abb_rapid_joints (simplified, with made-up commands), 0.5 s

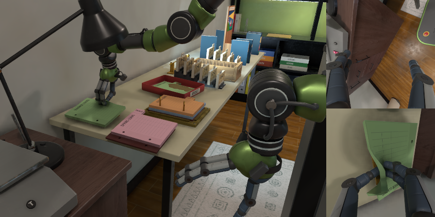R joints 21 33 47 -19 -81 -86, 616 -392 849, 13 33 -94, 35 87 35, 6, tips 0 -8 140, 12 15 145, -12 15 145. L joints -13 -49 136 1 -90 13, 233 219 909, 59 -1 -81, -81 0 -59, 126, tips 0 75 145, 12 -74 147, -12 -74 147. Torso joints 721. Base. Camera 306 674 1286, 6 -92 -39, -100 -8 3
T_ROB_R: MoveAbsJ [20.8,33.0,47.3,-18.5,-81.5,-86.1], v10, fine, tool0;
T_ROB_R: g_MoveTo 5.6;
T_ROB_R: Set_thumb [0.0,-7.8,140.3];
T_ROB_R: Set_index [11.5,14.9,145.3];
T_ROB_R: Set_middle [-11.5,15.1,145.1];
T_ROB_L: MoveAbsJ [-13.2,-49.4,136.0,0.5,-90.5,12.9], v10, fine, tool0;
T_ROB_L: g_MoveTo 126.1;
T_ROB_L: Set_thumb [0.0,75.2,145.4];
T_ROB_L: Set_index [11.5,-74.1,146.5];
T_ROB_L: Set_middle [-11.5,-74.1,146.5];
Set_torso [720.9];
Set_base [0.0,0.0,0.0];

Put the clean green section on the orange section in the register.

T_ROB_R: MoveAbsJ [24.1,32.7,48.8,-9.5,-81.4,-90.9], v80, fine, tool0;
T_ROB_R: g_MoveTo 0.0;
T_ROB_R: Set_thumb [0.0,6.8,133.1];
T_ROB_R: Set_index [11.5,-1.0,138.9];
T_ROB_R: Set_middle [-11.5,-1.0,138.5];
T_ROB_L: MoveAbsJ [-13.1,-49.4,136.0,0.5,-90.5,12.8], v10, fine, tool0;
Set_base [-0.2,-0.1,0.0];
